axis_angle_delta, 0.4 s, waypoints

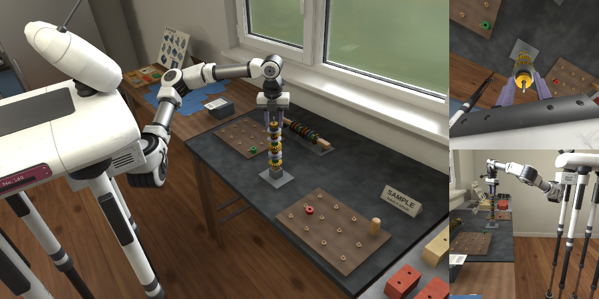R 735 6 267, 0 0 -100, 74 -68 0, 38. Base. Camera 167 -838 902, 31 75 -58, 88 -47 -13

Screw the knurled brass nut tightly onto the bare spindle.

position: 0.0 0.0 0.0; rotation: 0.01 0.00 1.00 52.4
base: 0.0 0.0 0.0
